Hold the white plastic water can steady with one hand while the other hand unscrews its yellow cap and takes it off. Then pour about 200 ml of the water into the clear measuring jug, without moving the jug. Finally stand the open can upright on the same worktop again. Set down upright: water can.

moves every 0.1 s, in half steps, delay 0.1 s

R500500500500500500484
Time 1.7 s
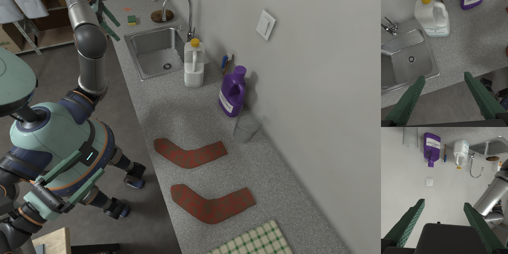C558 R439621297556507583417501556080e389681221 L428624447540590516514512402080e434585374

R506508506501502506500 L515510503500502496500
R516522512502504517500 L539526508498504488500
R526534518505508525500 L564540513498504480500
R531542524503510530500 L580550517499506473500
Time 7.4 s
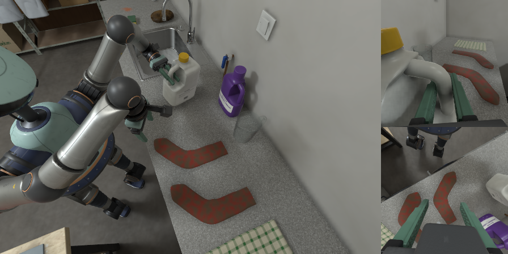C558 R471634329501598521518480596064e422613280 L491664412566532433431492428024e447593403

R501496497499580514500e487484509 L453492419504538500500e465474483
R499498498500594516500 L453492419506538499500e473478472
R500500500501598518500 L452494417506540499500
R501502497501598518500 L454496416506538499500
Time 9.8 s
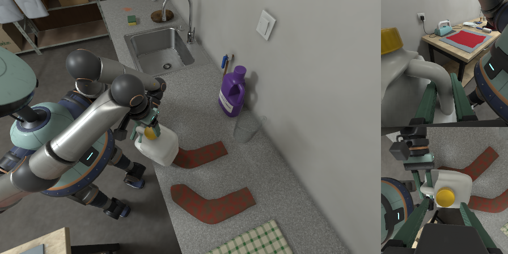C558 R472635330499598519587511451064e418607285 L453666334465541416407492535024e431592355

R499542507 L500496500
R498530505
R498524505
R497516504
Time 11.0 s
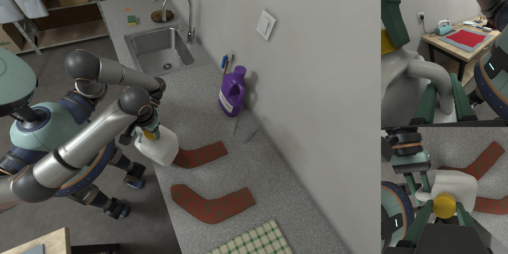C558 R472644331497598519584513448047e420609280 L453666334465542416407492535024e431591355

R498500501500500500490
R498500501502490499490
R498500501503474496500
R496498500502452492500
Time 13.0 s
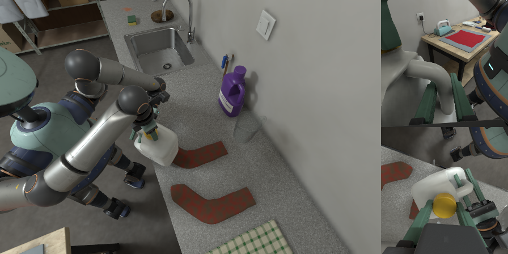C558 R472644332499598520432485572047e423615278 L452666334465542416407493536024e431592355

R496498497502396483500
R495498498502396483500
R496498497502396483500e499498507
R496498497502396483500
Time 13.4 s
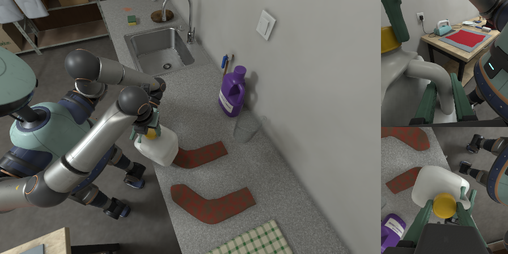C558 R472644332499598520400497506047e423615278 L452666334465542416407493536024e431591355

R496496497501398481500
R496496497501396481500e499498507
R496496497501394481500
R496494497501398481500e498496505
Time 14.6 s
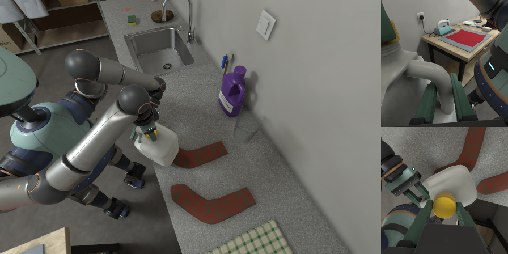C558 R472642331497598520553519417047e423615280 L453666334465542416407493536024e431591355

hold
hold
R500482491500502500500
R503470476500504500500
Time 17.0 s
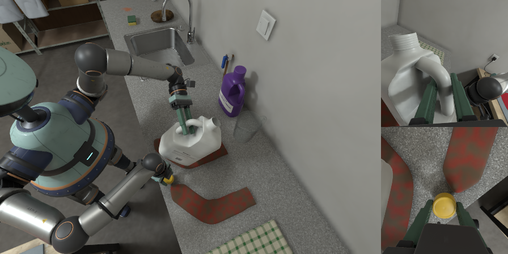C558 R484715312515599504456510411047e428645255 L508651334528536411430444456024e436591361

R500530512 L571482500486470517500
R497522504 L571484500486470517500
R499514498 L574484502485470518500
R499514498500500500530 L574486502484470516500e520524482
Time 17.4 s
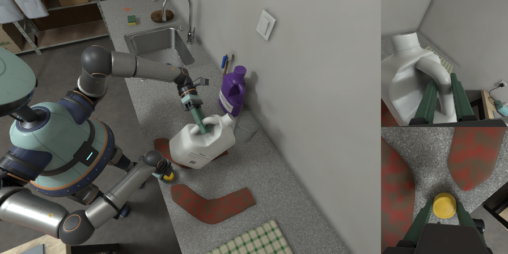C558 R484719315516599503453510412047e429648259 L524648334543533416449432447024e439593361

L574488502482470517500e522526481
R500510500 L575488500482470517500
L575484504481470515500
R495506487 L575486504478470514500e527530487
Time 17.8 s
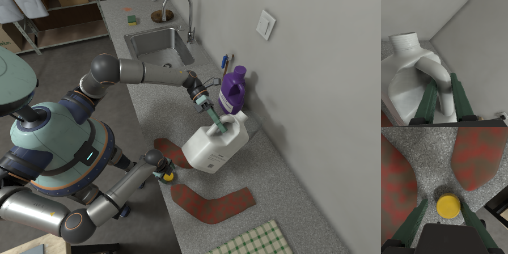C558 R484719316516599504453511412072e429648260 L541647334557529423470420447024e444597359

R494486485 L576488501477472513500e529536482
R496458489 L576492501477472513500e530540484
R496422497 L576490506475472512500e531534494
R491408500 L576490508475472512500e530536497
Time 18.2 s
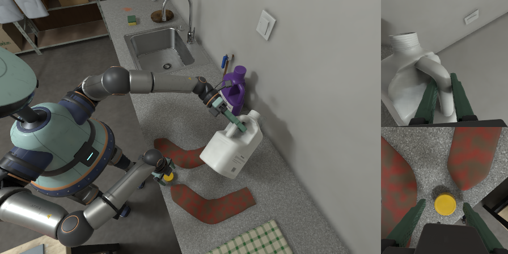C558 R484714315516599503453510412077e429646259 L558646335570524433488411456024e451605355

R492412498 L579490507472472511500e533542498
R492428498 L577494508472474511500e537548500
R496458500 L569492512469478510500e534542508
L557490516466480509500e530532518
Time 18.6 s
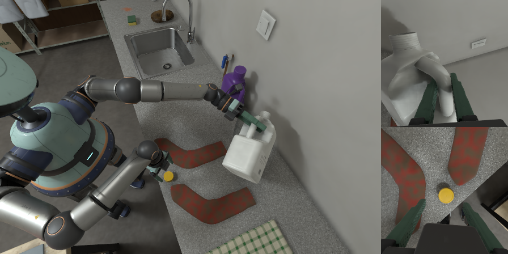C558 R482698314516599503453511412077e427637257 L573646336580519443501405469024e458615355

L536484519465488510500e524522519
L516480521465496510500e517512518
L505478522468500508500e512504518
L503482519470500508500e510506515
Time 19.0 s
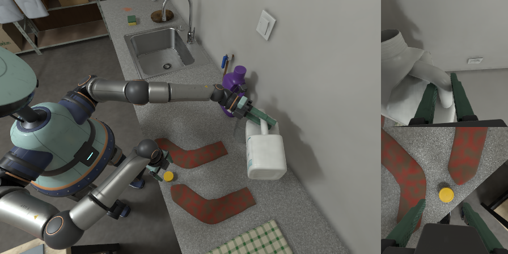C558 R482696314516599503453510412077e427636258 L582644340584513447512401494024e463620358

L502486512475500505500e508508510
L500490509481500503500e507508505
L498492505488500502500
hold
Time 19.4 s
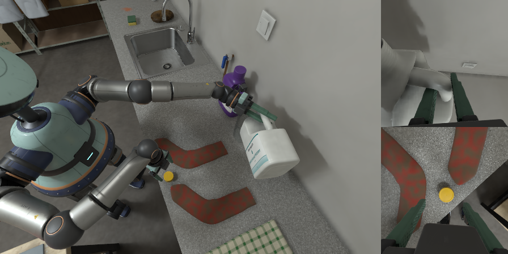C558 R482696314516599503453510412077e427636258 L583643343583510445517402508024e465622360

hold
L497496499496500500500
hold
hold
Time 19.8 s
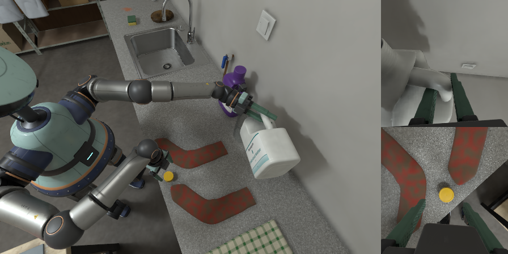C558 R482696314516599503453510412077e427636258 L583643343583509446517402509024e465622360

L499492498496500500500
hold
hold
hold
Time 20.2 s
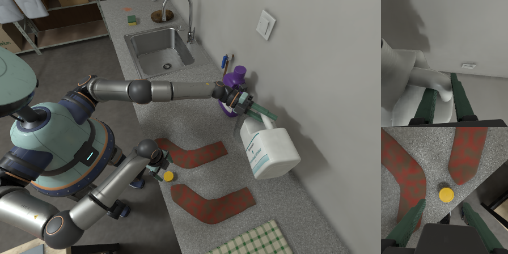C558 R482696314516599503453510412077e427636258 L583643343583510445517402509024e465622360

hold
hold
hold
hold
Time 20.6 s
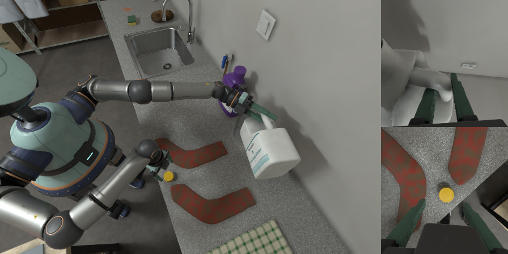C558 R482696314516599503453510412077e427636258 L583643343583510446517402509024e465622360

hold
hold
hold
hold
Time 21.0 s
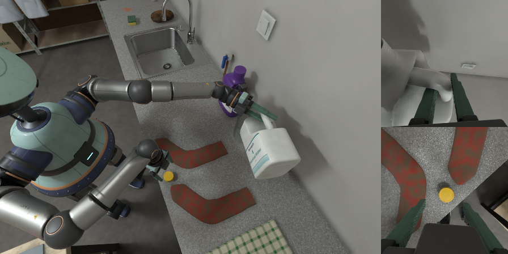C558 R482696314516599503453510412077e427636258 L583643343583510446517402509024e465622360

hold
hold
hold
hold
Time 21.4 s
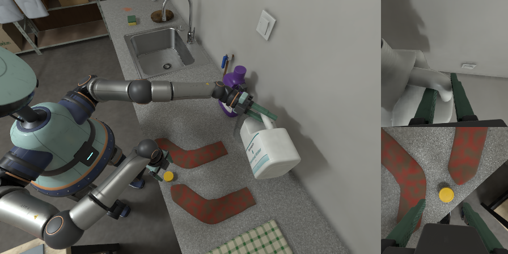C558 R482696314516599503453510412077e427636258 L583643343583510446517402509024e465622360

hold
hold
hold
hold
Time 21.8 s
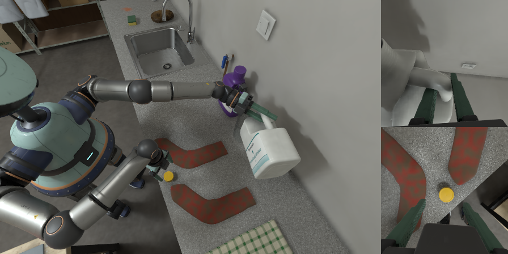C558 R482696314516599503453510412077e427636258 L583643343583510446517402509024e465622360

hold
hold
hold
hold
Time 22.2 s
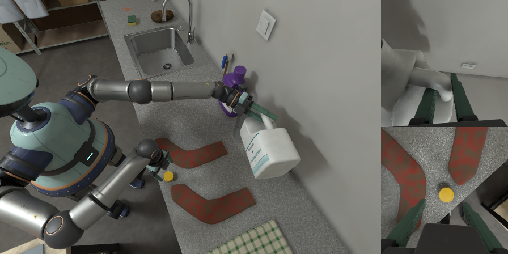C558 R482696314516599503453510412077e427636258 L583643343583510446517402509024e465622360

hold
hold
hold
hold
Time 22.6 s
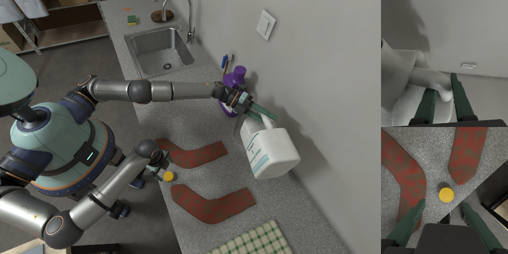C558 R482696314516599503453510412077e427636258 L583643343583510446517402509024e465622360

hold
hold
hold
hold
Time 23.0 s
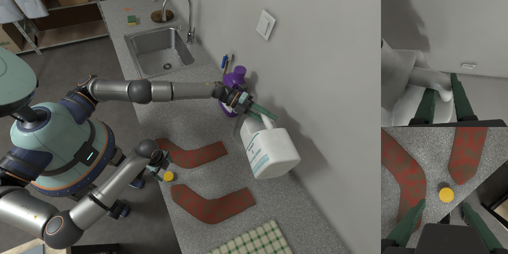C558 R482696314516599503453510412077e427636258 L583643343583510446517402509024e465622360

hold
hold
hold
hold
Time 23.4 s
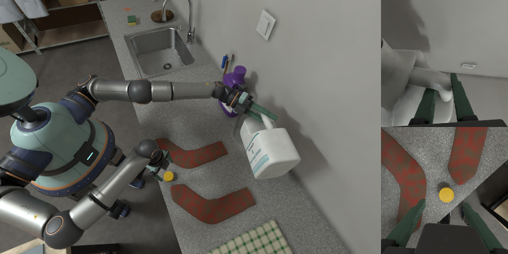C558 R482696314516599503453510412077e427636258 L583643343583510446517402509024e465622360

hold
hold
hold
hold
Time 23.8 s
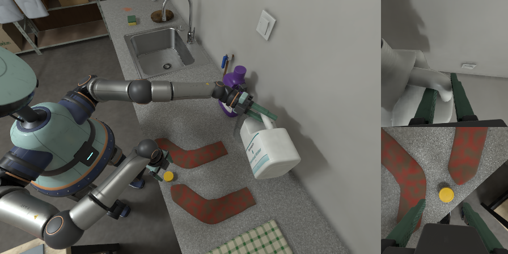C558 R482696314516599503453510412077e427636258 L583643343583510446517402509024e465622360

hold
hold
hold
hold
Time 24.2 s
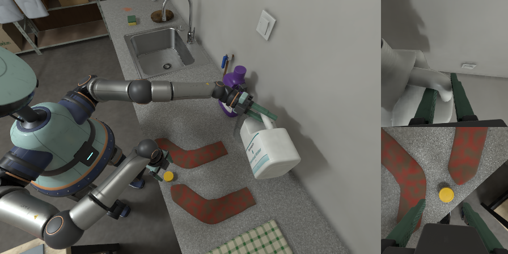C558 R482696314516599503453510412077e427636258 L583643343583510446517402509024e465622360

hold
L500494500493504499500
L505494502489508497500
L510494501486512496500
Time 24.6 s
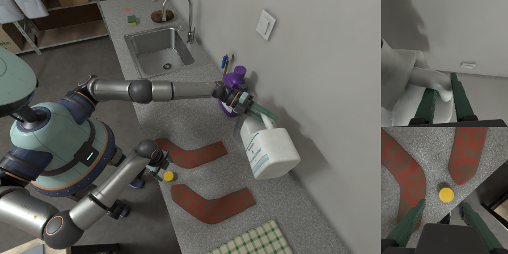C558 R482696314516599503453510412077e427636258 L584643343582509444517402510024e465622361

L511494503485514494500
L508492502486512496500
R497498499 L509492504486512496500
L507492501489510497500
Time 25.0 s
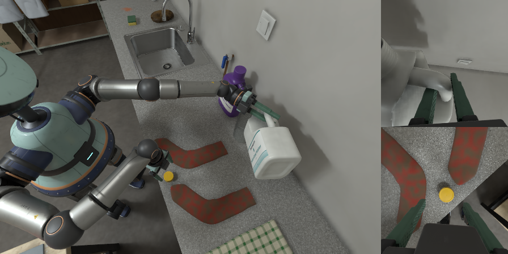C558 R482696314516599503453510412077e427636258 L586643344577502436515402516024e470628368

L504496503492506498500
L500492500
L497492499495502498500
L497492499
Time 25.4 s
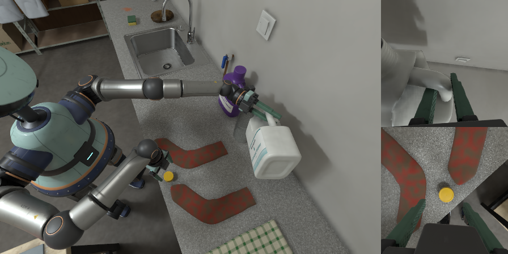C558 R482696314516599503453510412077e427636258 L588643344574499433514403518024e473632373

hold
hold
hold
hold
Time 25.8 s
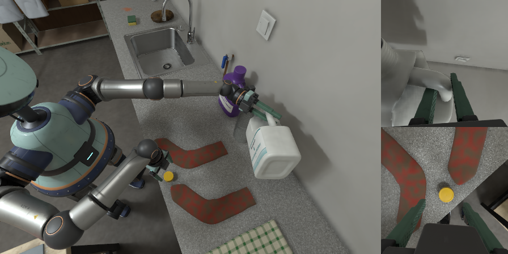C558 R482696314516599503453510412077e427636258 L588643344574498432514403518024e473633373

hold
hold
hold
hold
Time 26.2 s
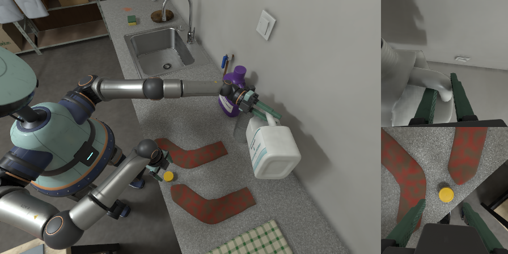C558 R482696314516599503453510412077e427636258 L588643344574498432514403518024e473633373

hold
L499496510482500501500
L498500522470500500500
L499504530466500501500
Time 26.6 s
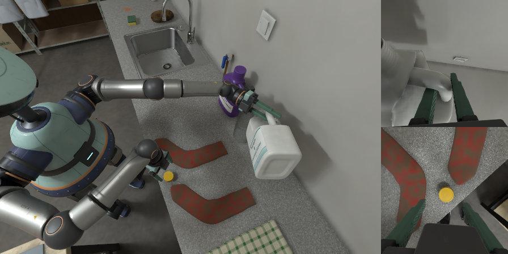C558 R482696314516599503453510412077e427636258 L588643345574493433514404525024e473633374

L499502528470500500500
L498496517479500500500
hold
hold
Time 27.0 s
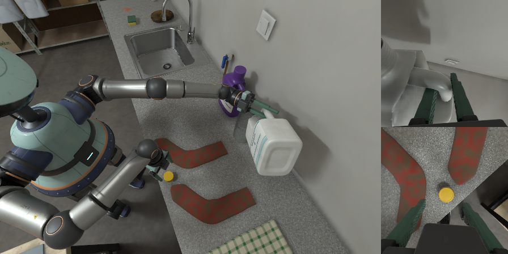C558 R482696314516599503453510412077e427636258 L588644350574483435514409539024e475636377

L497494499
hold
hold
hold
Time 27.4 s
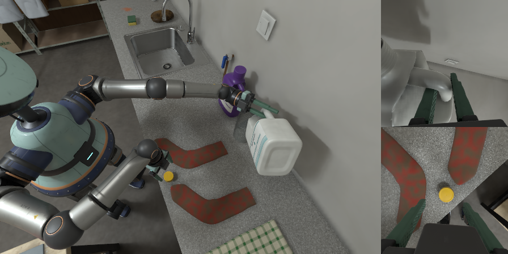C558 R482696314516599503453510412077e427636258 L588644350574483435514409539024e475636377

hold
hold
L498494501
L497492499
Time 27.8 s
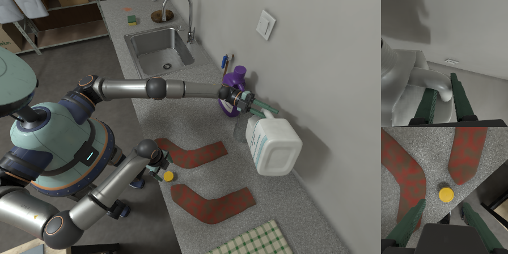C558 R482696314516599503453510412077e427636258 L588644350574483435514409539024e475636377

L497492499
hold
hold
hold
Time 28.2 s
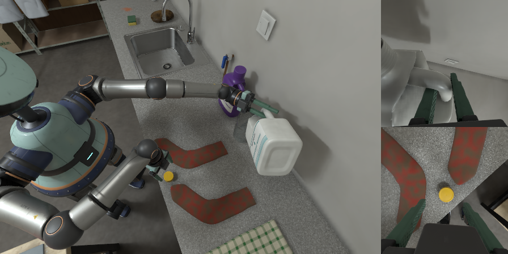C558 R482696314516599503453510412077e427636258 L587644350574483435514409539024e475636377

hold
L497494499498500501500
L499492489509500500500
L498488476521500500500
